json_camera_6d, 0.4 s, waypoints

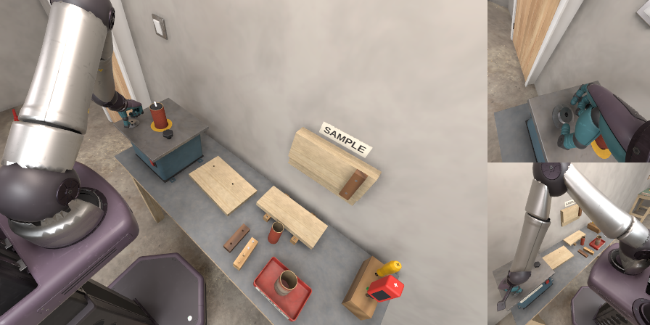R -486 -180 967, -7 64 76, 5 -76 64, 26, tips 16 18 107, 16 75 107, 6 43 74, -10 40 66, -21 39 60. Base. Camera 876, 7 -64 -76
{"arm": {"position": [-0.486, -0.180, 0.967], "rotation": [-0.996, -0.084, -0.016, 0.053, -0.763, 0.644], "gripper": 0.026, "thumb": [0.016, 0.018, 0.107], "index": [0.016, 0.075, 0.107], "middle": [0.006, 0.043, 0.074], "ring": [-0.010, 0.040, 0.066], "little": [-0.021, 0.039, 0.060]}, "base": [0.000, 0.000, 0.000]}

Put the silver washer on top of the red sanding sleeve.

{"arm": {"position": [-0.488, -0.169, 0.978], "rotation": [-0.996, -0.090, -0.018, 0.057, -0.764, 0.643], "gripper": 0.026, "thumb": [0.016, 0.018, 0.107], "index": [0.016, 0.075, 0.107], "middle": [0.006, 0.043, 0.074], "ring": [-0.010, 0.041, 0.066], "little": [-0.021, 0.039, 0.060]}, "base": [0.000, 0.000, 0.000]}
